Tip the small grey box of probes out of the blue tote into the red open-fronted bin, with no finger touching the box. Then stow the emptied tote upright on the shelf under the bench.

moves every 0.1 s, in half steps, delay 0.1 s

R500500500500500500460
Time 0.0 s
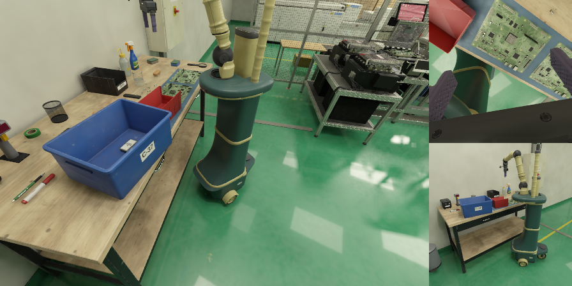C541 R417561550501600500443501582110e489487523

R503506479498498500460
R509518446497494503460
R514526418497490505466
R517528405497490503500
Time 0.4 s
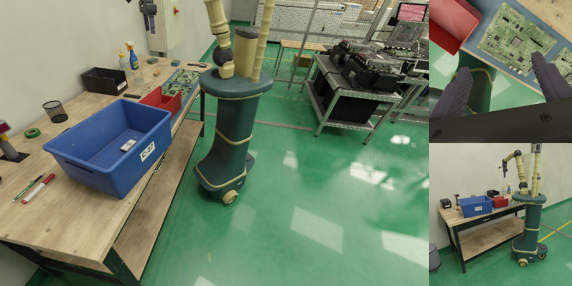C541 R418564540499600498440501580055e493486521

R516530401495490503500
R514532402493490504500
R516532401493490504500
R518530401495488505500
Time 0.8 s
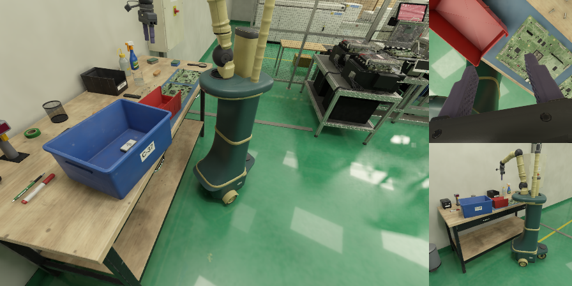C541 R422571521497600494434502575055e497485519

R519530402495488505500
R517530403495490503500
R514530402495490503500
R516532401493488504500
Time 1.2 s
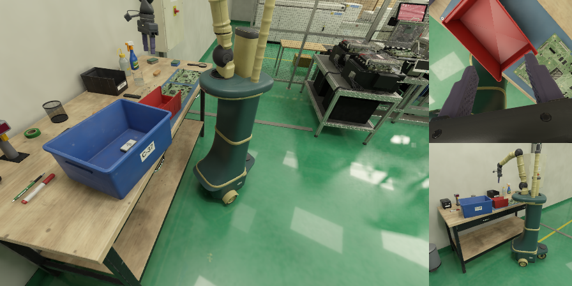C541 R425577499494599491428502570055e499484516

R516532401493488504500
R518530401495490503500
R516530401495490503500
R516530401493488504500
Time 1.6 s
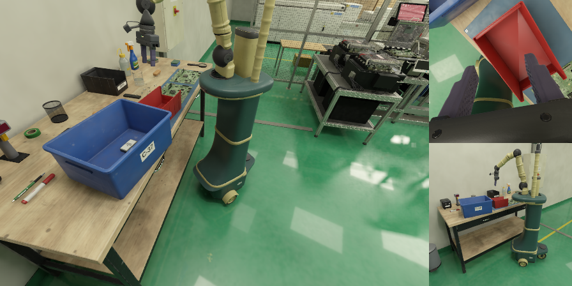C541 R429585477493599487423503563055e497485511

R518530401493488506500
R519530402495490505500
R517530403495490503500
R516530401493488504500
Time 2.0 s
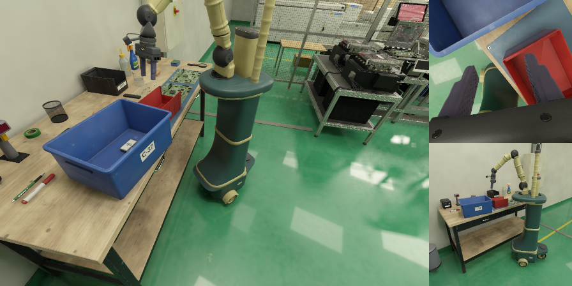C541 R433591455491598482418502557055e493487503

R516530401493490504500
R518530401495490503500
R518530401495488505500
R518530401493488506500
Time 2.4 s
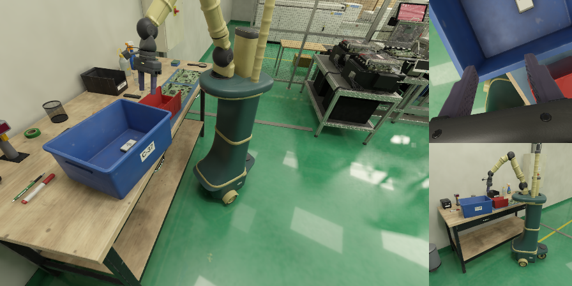C541 R437598434490597477413502549055e488492492

R516530401493490504500
R517530403495490503500
R517530403495490503500
R519530402493490504500
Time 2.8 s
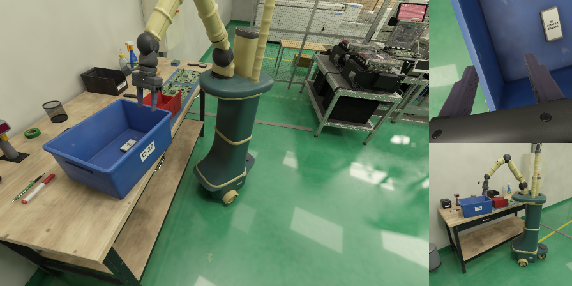C541 R441606409489595472409501541055e484501476

R517526411493490506500
R514522424495492505500
R510514450497494503500
R503506481
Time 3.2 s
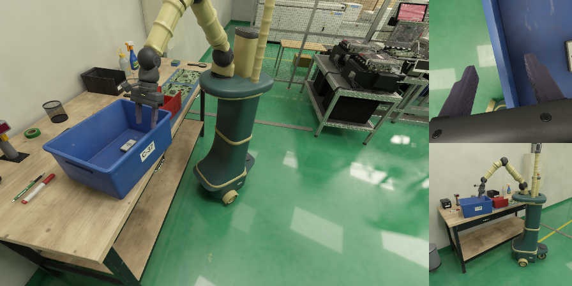C541 R444612393488594469407500536055e483508465

hold
hold
R500504498
R495528489
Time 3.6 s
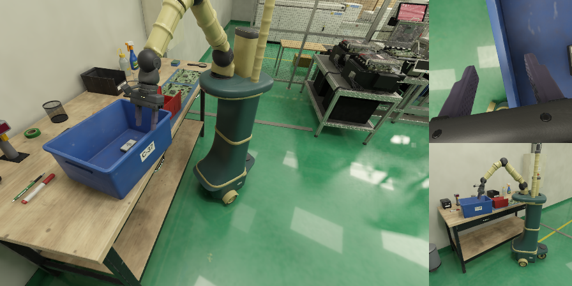C541 R444612392488594468406500535055e483508465

R490552478500500500493
R489568472
R489572472500502500491
R490564476
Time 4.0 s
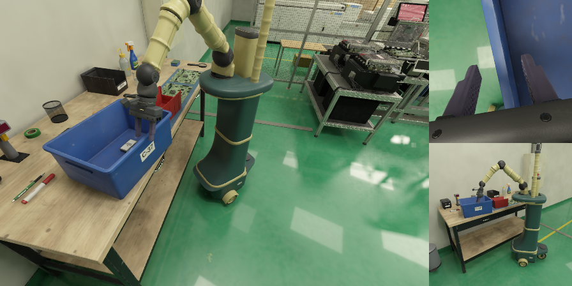C541 R442624388488594468406500535041e480515459

R491550480500500500496
R492540484
R495530489
R499516494
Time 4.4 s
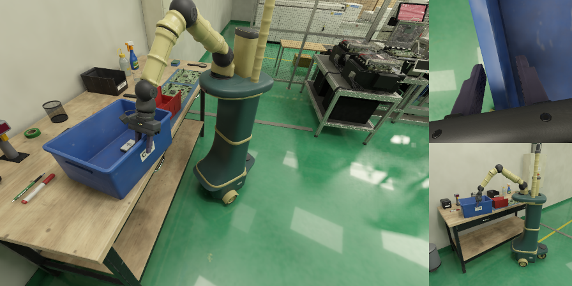C541 R440635383488594469407500536037e476526452

R500504498
hold
R500500500500500500464
hold
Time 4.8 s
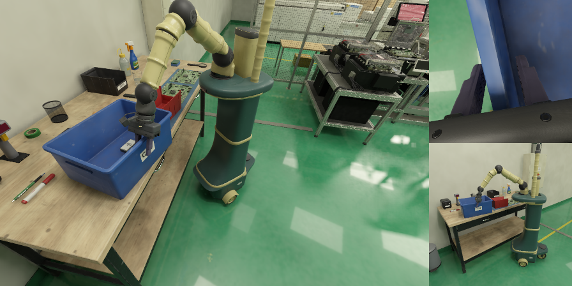C541 R440636383488594469407500536037e476526451

hold
hold
hold
hold
R499476502502500508500
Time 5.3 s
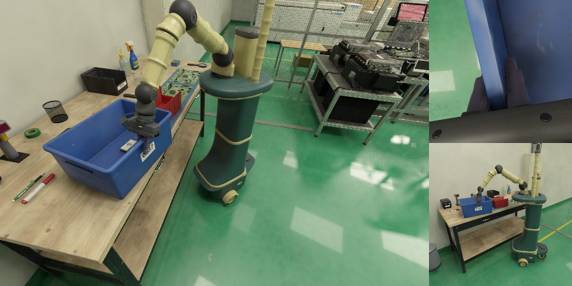C541 R440636383487594469407499536013e476527451

R497452503506500517500
R495424503509500527500
R500408502510500531500
R506394499508502523500e583456504
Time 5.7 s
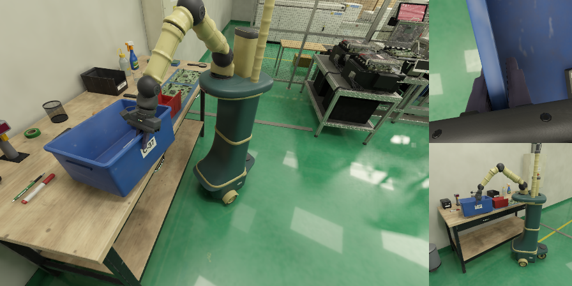C541 R440627383478593472407489535016e484522451

R502382501e568454516
R509376502
R507376504502500508500
R501382514499504504500
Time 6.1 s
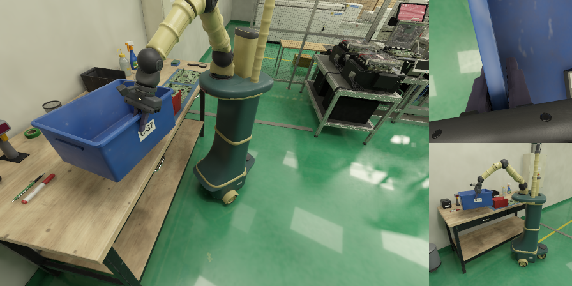C541 R442600382475593474408485536015e495510458

R499390527497508497500
R494400541495514489500
R494410549492518485500
R495420553492520485500
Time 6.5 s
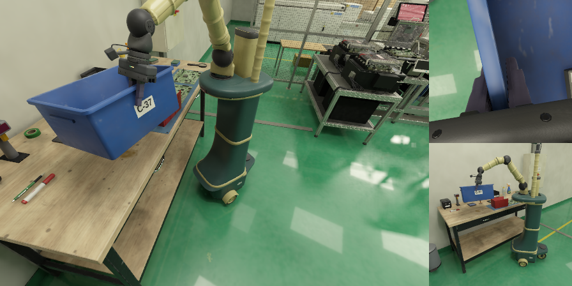C541 R441580389486594468411502545015e493501470

R493428555492520485500
R491434556492520485500
R491438554490520484500
R489442556492520484500
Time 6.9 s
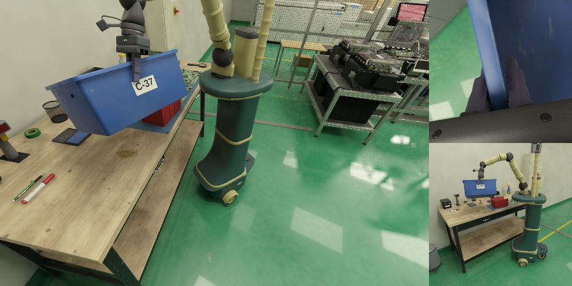C541 R440568399496591460420521556015e492495480

R489444554490522486500
R489450554490522486500
R488452552488520484500
R486458553488518484500
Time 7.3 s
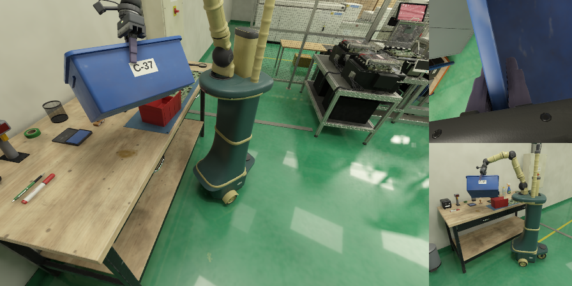C541 R437556411504584446438544565015e493490494

R484462551486520487500
R485466553484520487500
R485468553486520487500
R482474552484520485500
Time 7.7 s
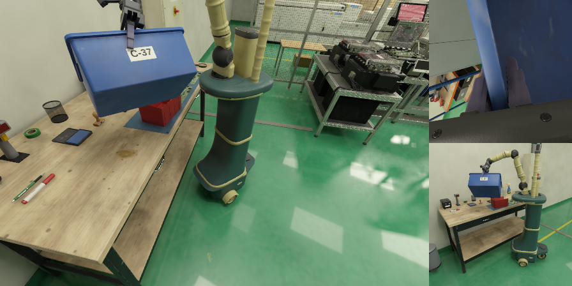C541 R434550420504575434452559565015e495487501

R482480550482520486500
R480482550478520487500
R480480552478520485500
R478482553478520485500
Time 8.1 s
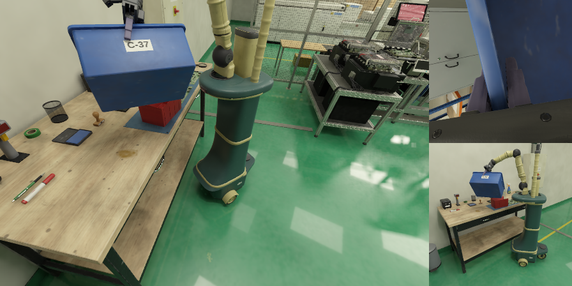C541 R429546431499563422470574560014e498486508

R476482553476520487500
R476478551475520490500
R476478553477522489500
R475480556479522489500
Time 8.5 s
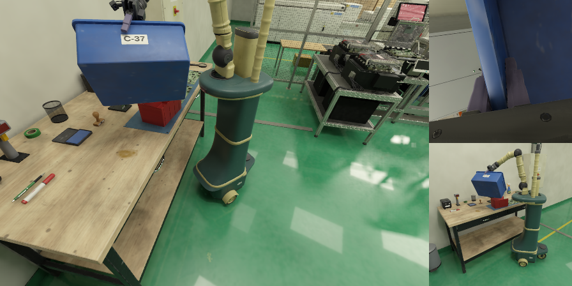C541 R423543442490546412485587547013e499485513

R473484556477520491500
R473490556475520492500
R471494557473520492500
R473498558471518493500
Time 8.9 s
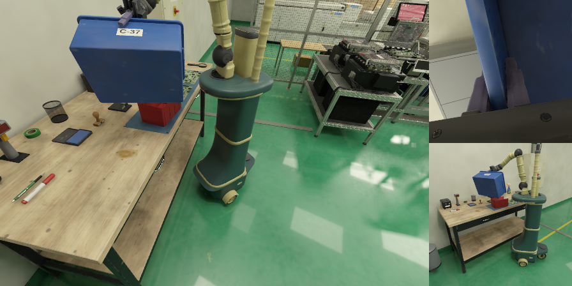C541 R416541455475525407497596527013e498485516

R475504556472518495500
R479510547472516495500
R486512534470510495500
R491510523470506495500
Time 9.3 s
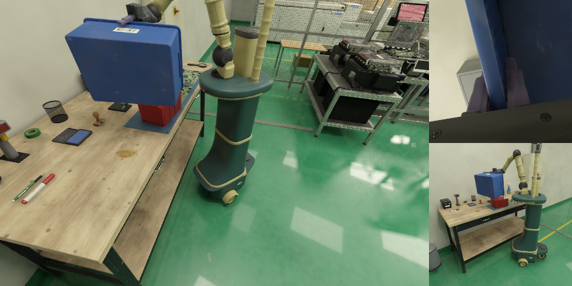C541 R411544465464505407499600505013e490487516

R493508514474504496500
R500500506483500498500
hold
hold
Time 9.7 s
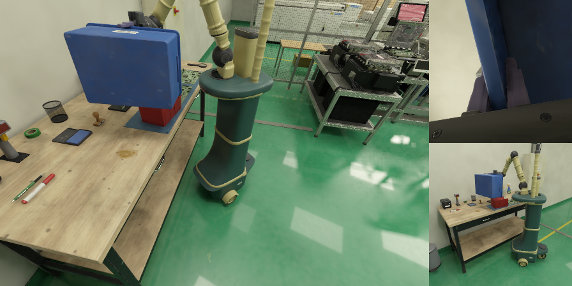C541 R409546467463497407500600496013e484489515

hold
R502498534481502499500
R503504569470502497500
R499508587470502497500
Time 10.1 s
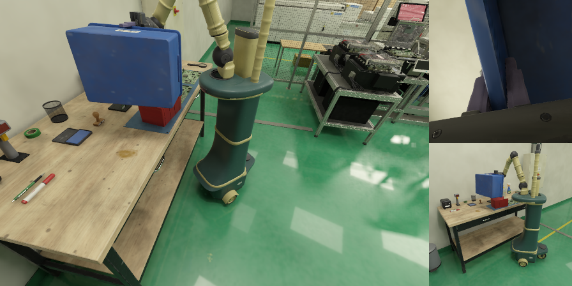C541 R410546474462488408500599487013e479491517

R501508584471502499500
R503512580469504500500e429540545
R503516576467502498500e432546565
R501520576467502498500e435552578
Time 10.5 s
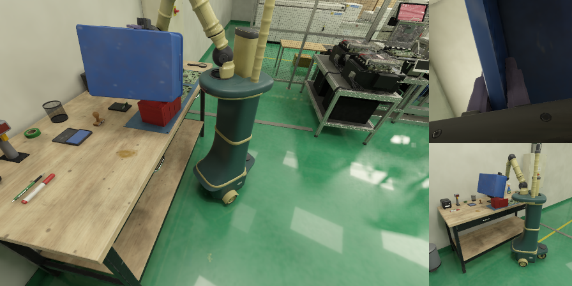C541 R410550491462471412499595469013e466498526

R502520567468502498500e447554583
R504508540477502498500e470538559
hold
hold
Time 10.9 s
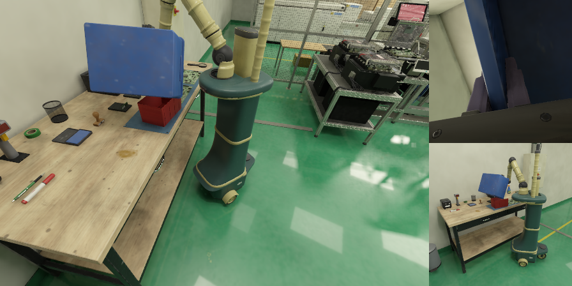C541 R410554501461462416499591459013e460503537

hold
hold
hold
hold
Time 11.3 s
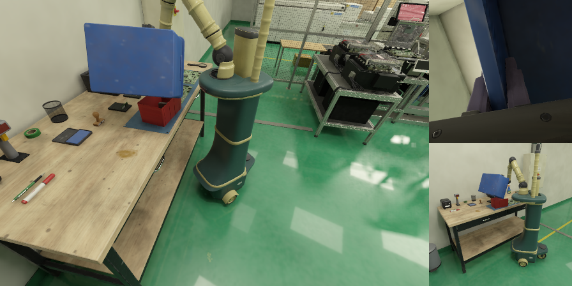C541 R410554501461462416499591459013e460503537

hold
hold
R503480489502498500500e516494504
R504468474514496499500e546472501
